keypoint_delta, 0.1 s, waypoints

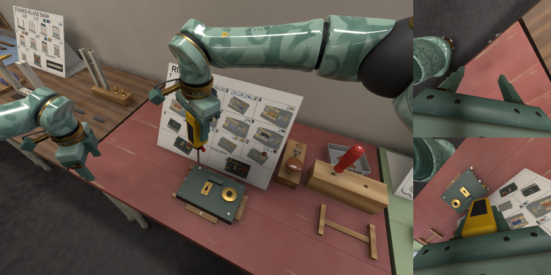R -22 355 342, -1 100 0, -60 -1 80, 42. L -333 469 314, 0 100 0, -17 0 98, 76. Base. Head 0 48. Camera 565, 0 74 67, 100 0 0

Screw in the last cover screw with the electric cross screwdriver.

R504511500476500533525501469 L501500499 B500500501 E499500
